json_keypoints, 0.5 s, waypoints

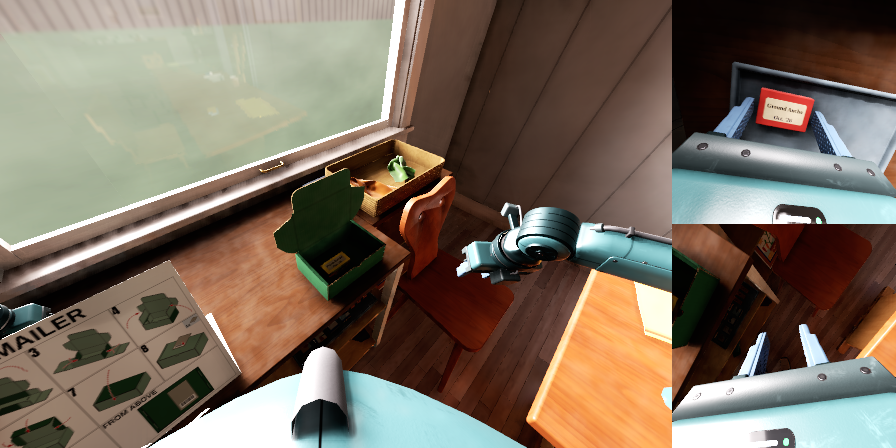R 416 -323 182, 37 -4 -93, -10 -99 0, 43. L 386 686 25, 22 11 -97, 47 -88 0, 80. Base. Camera 113 -4 614, 74 -3 -67, -4 -100 0
{"right": {"points": [372.0, -318.0, 293.4, 419.1, -291.7, 181.7, 412.7, -353.9, 181.9]}, "left": {"points": [360.2, 672.7, 141.1, 409.6, 642.2, 24.7, 362.5, 730.5, 24.6]}, "base": [0.0, 0.0, 0.000]}

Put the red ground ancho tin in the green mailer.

{"right": {"points": [372.0, -318.1, 293.4, 419.1, -291.8, 181.7, 412.7, -354.0, 181.9]}, "left": {"points": [359.9, 672.9, 137.9, 408.5, 644.4, 21.6, 363.3, 729.2, 21.6]}, "base": [0.0, -0.2, 0.000]}
